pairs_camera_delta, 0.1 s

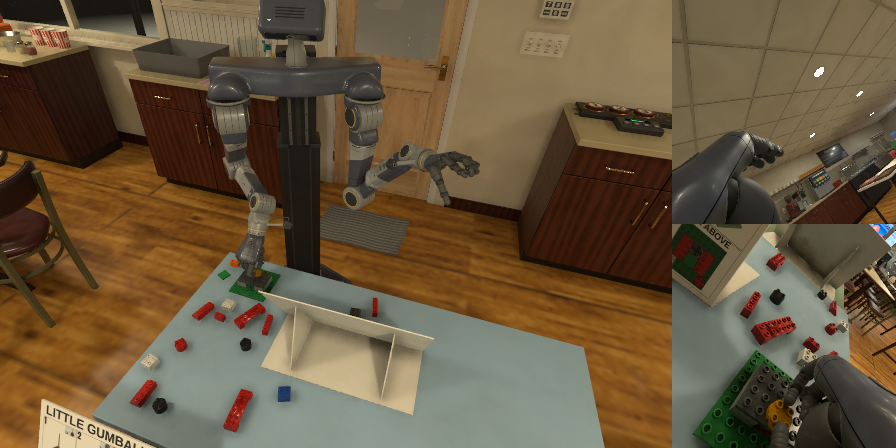R -270 165 1275, -4 79 61, -31 57 -76, 10, tips 18 29 106, 18 64 107, 6 44 64, -10 43 56, -22 42 51. L 305 -93 958, 32 83 -45, -15 51 84, 96, tips 15 12 123, 21 -106 124, 4 -106 125, -13 -107 122, -28 -104 102. Base. Camera 955, 3 -79 -61

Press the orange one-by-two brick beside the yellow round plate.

R: position x=-1 y=-10 z=-7 grip=+1 thumb thumb_x=+0 thumb_y=+0 thumb_z=+0 index index_x=+0 index_y=+0 index_z=+0 middle middle_x=+0 middle_y=-1 middle_z=+6 ring ring_x=+0 ring_y=-1 ring_z=+4 little little_x=+0 little_y=-1 little_z=+4 | L: position x=+0 y=+0 z=+0
